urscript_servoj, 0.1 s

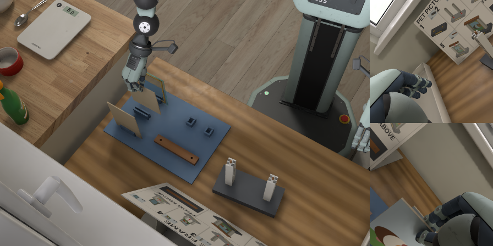R joints 129 81 47 104 52 13 -63, 491 -444 221, 0 0 -100, 99 -14 0, 0, tips 13 34 104, 20 45 106, 6 45 105, -8 34 52. L joints 153 28 35 137 44 11 2, 435 171 303, 0 0 -100, -100 0 0, 81, tips 13 10 103, 18 -89 104, 3 -89 105, -11 -90 102. Torso joints 780. Base. Camera 1041 47 1311, -40 -26 -88, -42 91 -8
servoj([2.2460, 1.4059, 0.8218, 1.8087, 0.9006, 0.2340, -1.1057]) # right
rq_move(255) # right
set_thumb([0.013, 0.034, 0.104]) # right
set_index([0.020, 0.045, 0.106]) # right
set_middle([0.006, 0.045, 0.105]) # right
set_ring([-0.008, 0.034, 0.052]) # right
servoj([2.6629, 0.4944, 0.6105, 2.3852, 0.7729, 0.1931, 0.0424]) # left
rq_move(0) # left
set_thumb([0.013, 0.010, 0.103]) # left
set_index([0.018, -0.089, 0.104]) # left
set_middle([0.003, -0.089, 0.105]) # left
set_ring([-0.011, -0.090, 0.102]) # left
set_torso([0.780])
set_base([0.000, 0.000, 0.0000])

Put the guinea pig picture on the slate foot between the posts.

servoj([2.2469, 1.3291, 0.9428, 1.8597, 1.0318, 0.2270, -0.9761]) # right
set_thumb([0.014, 0.045, 0.100]) # right
set_index([0.018, 0.037, 0.104]) # right
set_middle([0.005, 0.039, 0.102]) # right
set_ring([-0.008, 0.034, 0.051]) # right
servoj([2.6662, 0.4940, 0.6121, 2.3853, 0.7739, 0.1893, 0.0436]) # left
set_torso([0.779])
set_base([0.000, 0.000, 0.0002])
